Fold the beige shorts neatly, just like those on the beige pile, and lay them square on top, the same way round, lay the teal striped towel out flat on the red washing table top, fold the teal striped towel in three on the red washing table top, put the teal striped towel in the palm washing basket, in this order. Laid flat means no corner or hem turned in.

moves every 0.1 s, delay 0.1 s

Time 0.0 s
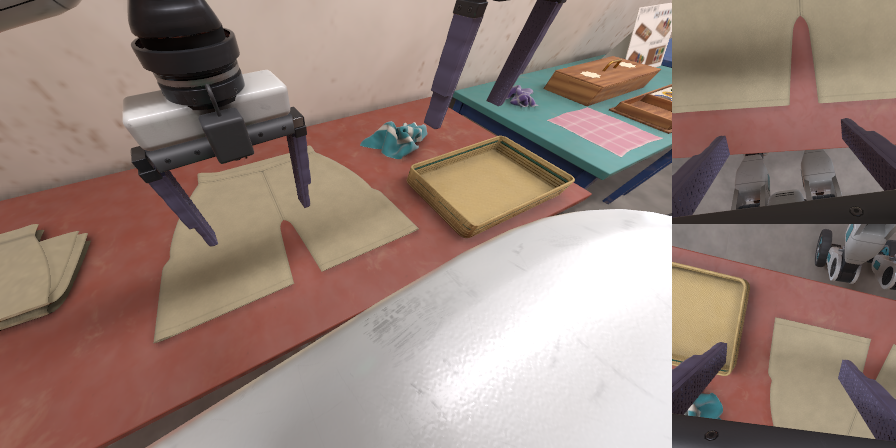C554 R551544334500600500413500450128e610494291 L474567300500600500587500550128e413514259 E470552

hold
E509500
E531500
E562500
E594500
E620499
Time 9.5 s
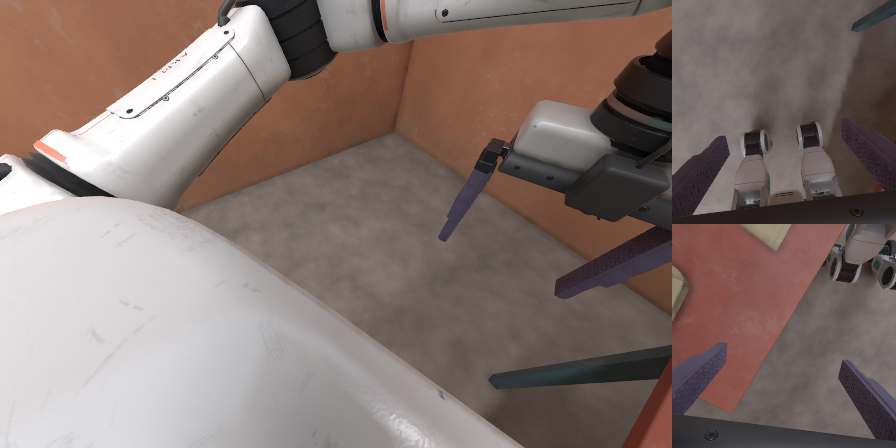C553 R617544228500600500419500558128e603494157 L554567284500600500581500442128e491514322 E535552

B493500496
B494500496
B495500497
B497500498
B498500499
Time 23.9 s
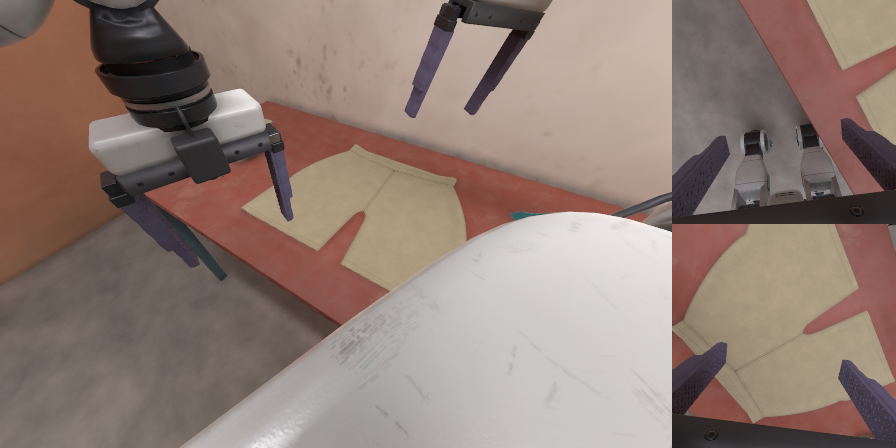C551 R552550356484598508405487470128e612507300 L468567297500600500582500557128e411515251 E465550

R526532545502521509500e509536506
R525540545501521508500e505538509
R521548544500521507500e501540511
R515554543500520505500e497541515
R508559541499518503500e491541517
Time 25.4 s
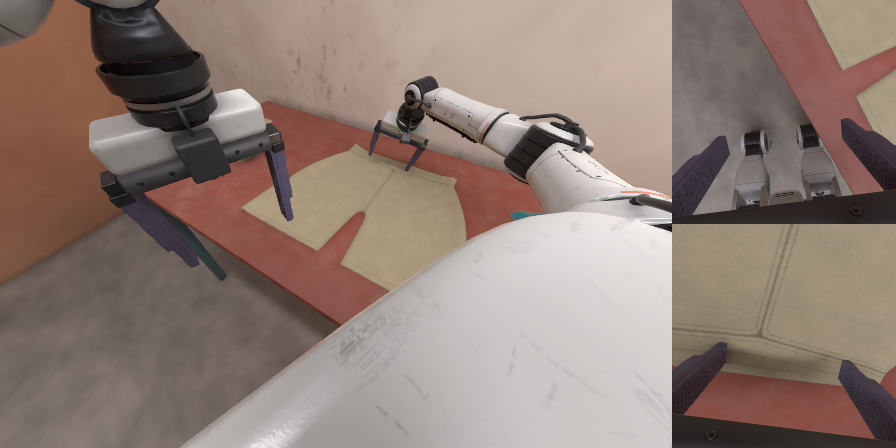C551 R547619420496593536409481538128e584554328 L468567297500600500582500557128e411515251 E465550

R472489528512497489500e467491511
R476485524511497490500e470492509
R480483520510497491500e476490506
R483483517509497492500e479490505
R486484515508497493500e482494503
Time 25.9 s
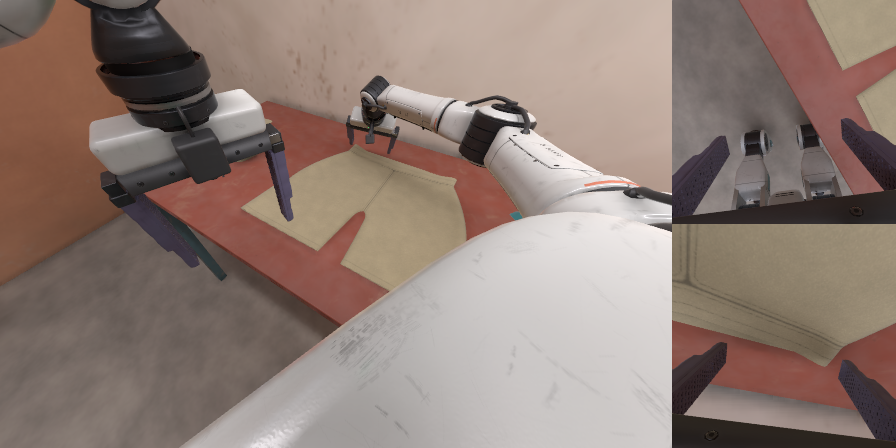C551 R533612434511583555405493530128e566549335 L468567297500600500582500557128e411515251 E465550

R488486512507498494500e485494502
R492489509506499496500e490494502
R495491506504499497500
R498495503
hold
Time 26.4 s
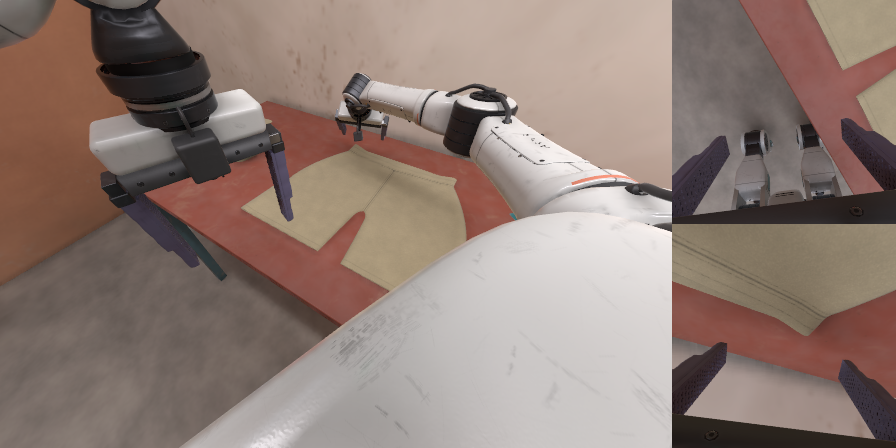C551 R527605441518575564404500526128e558546336 L468567297500600500582500557128e411515251 E465550

hold
hold
hold
R500501500500500500460 L497505508502503500460
R500501500500500500460 L493510517504507500460
R499500500500500500460 L490515526507510501460
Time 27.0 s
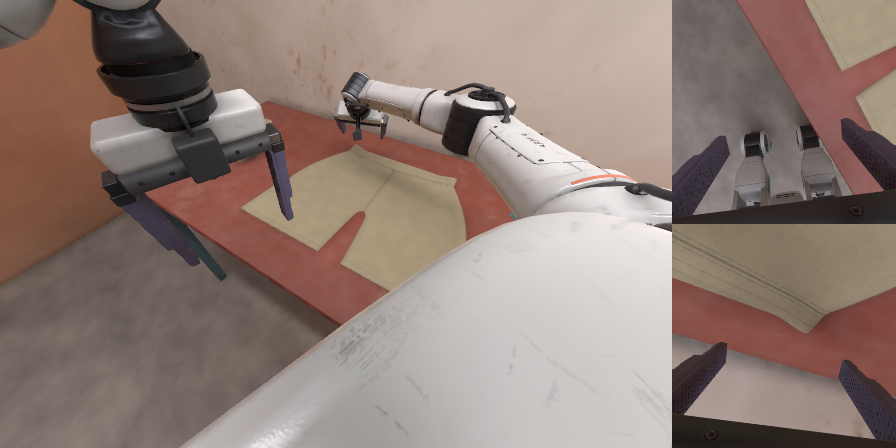C551 R527605441518574564404500526128e558546336 L468568299500600501583499555128e410515251 E465550

L488519533509512501500
R500500500500500500460 L486520536510513501500
R500500500500500500460 L486520537510514501460
R500500499500500500476 L487520537511514501466
L488521537511514501500e495514499
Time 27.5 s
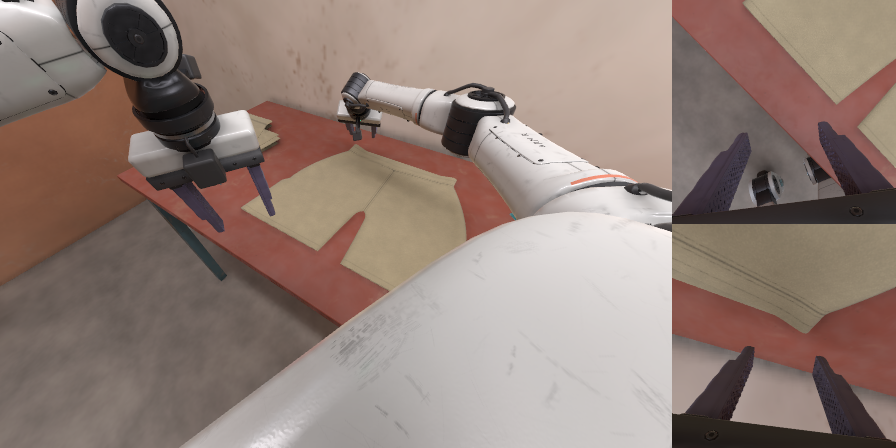C551 R527605441518574565404500526057e558546336 L461578316501599516594493534067e409523252 E465550

L487520537510514501500e497513500
L487520536510514501500e497515500
L488520536511514501500
L488520536511514501500
R500501500 L488519537511514501500
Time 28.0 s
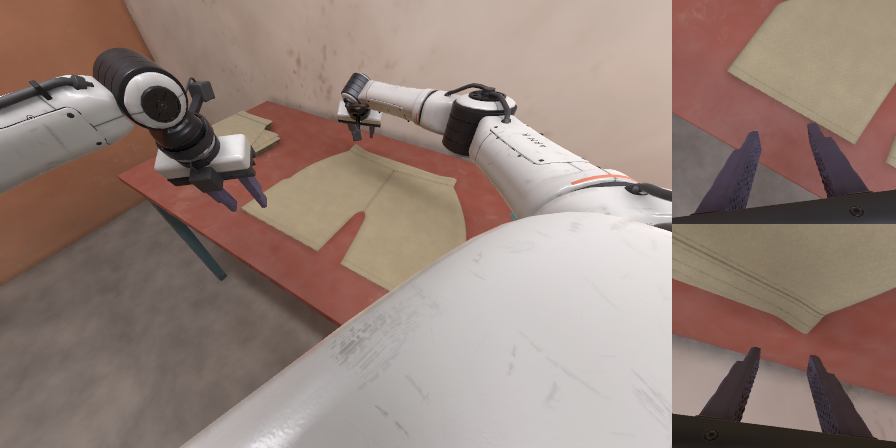C551 R527605441518574565404500526054e558546336 L454590337506594534599491506054e407532252 E465550

L488519537511513501500
L489519536510513501500
L489519536510514501500
L489519537511514501500
L490518535511513501500
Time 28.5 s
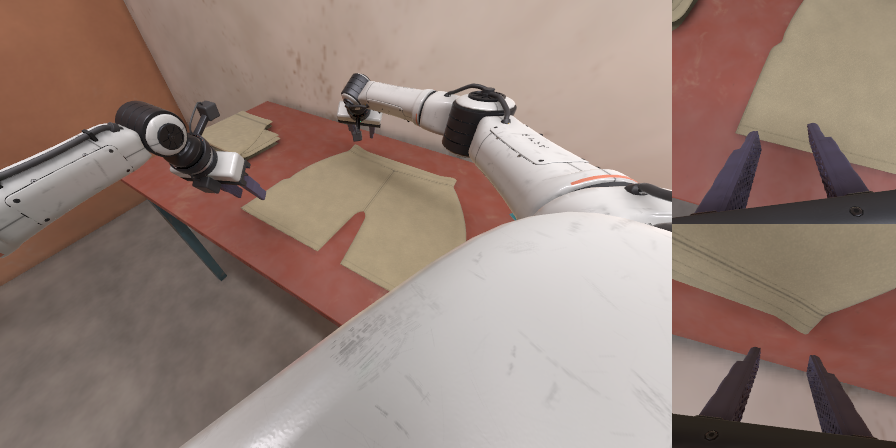C551 R527605441518574565404500526054e558546336 L447601357516587547597494478054e410543254 E465550

L492514528509511501500
L494509521506508501500
L497504511504504500500
L500501504
L500500501
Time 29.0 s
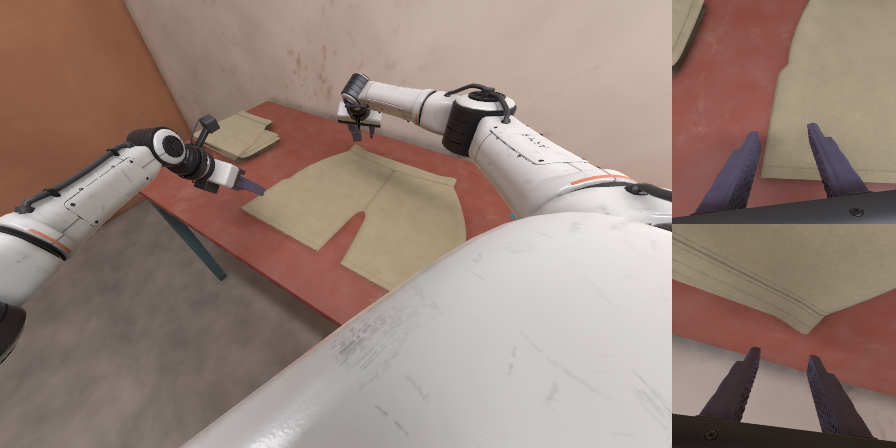C551 R527605441518574564404500526054e558546336 L443608370524580555592500460054e418551258 E465550

hold
R500501500
R499504501 L499503500
R498507502 L499507500
R496512503500500501500 L498510501500501501500
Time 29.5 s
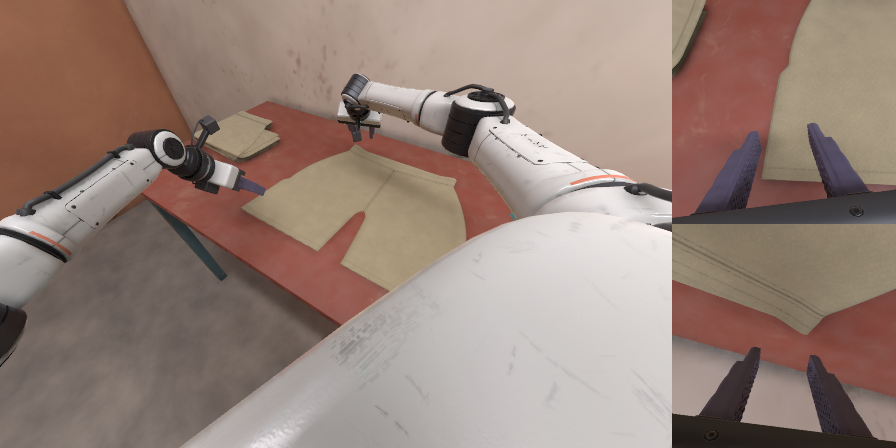C551 R527606441518574565404500526054e557546336 L443608370524580555592500460054e418551258 E465550

R496515504 L498513502500502501500
R496516505501500501500 L498514502500502501500
R496516505 L497515502501502501500
R495517505500501501500 L497514502501502501500
R495515505 L498514501500502501500
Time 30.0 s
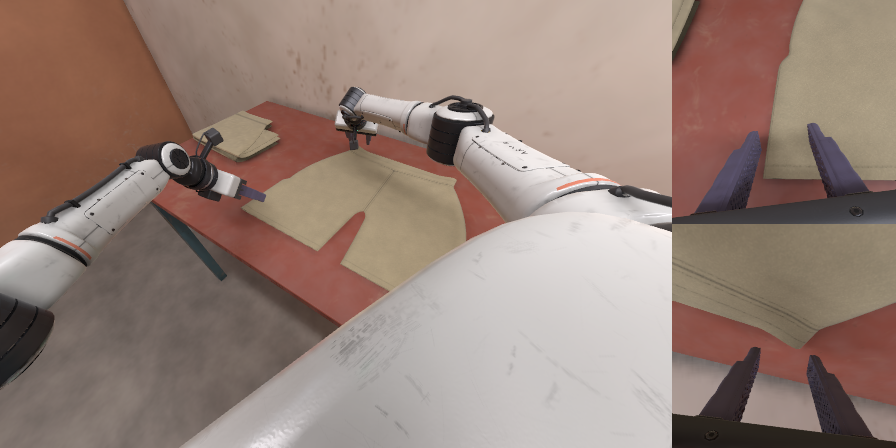C551 R524614443517574565404498526054e551550336 L442615371525580555590502457054e422555259 E465550

R496512504 L498511501
R498509503 L499507501
R499504501 L499504501
R500501500501500500500 L499502500
L500500500500501500500
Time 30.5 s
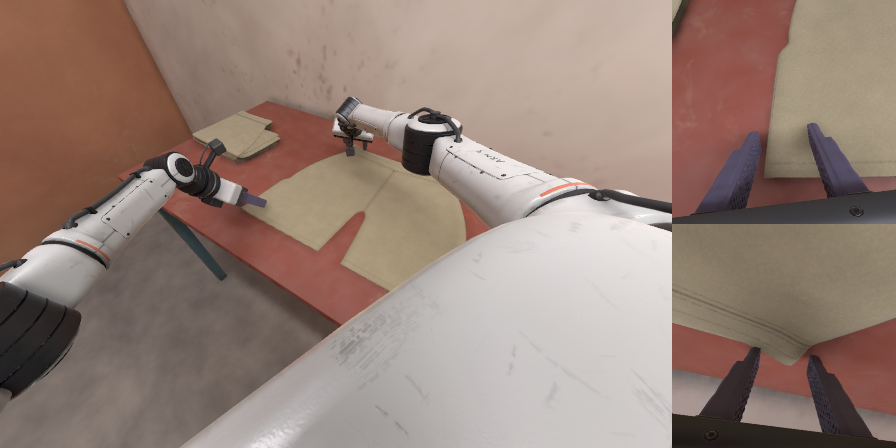C551 R523620445516574565404498527054e541553334 L441621371525580555590502456054e426556260 E465550

hold
hold
hold
R500501500 L500501500
R500502500
R499503500 L500502500
